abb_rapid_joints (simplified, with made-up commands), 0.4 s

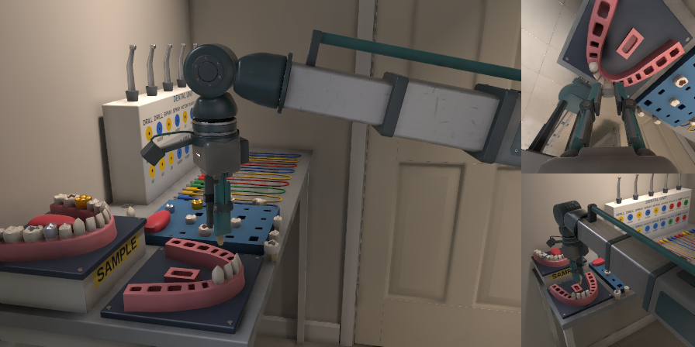R joints -8 101 114 118 0 -101 -30, 724 91 975, 0 -1 -100, 61 -79 1, 20. Torso joints 584. Base. Camera 538 674 1241, 19 -94 -30, -98 -20 -1
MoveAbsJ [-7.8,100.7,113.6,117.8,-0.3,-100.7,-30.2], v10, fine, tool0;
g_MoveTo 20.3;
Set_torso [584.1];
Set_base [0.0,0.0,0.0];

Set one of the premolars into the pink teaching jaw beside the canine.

MoveAbsJ [-11.1,97.7,120.6,124.7,0.2,-97.8,-18.4], v150, fine, tool0;
g_MoveTo 18.6;
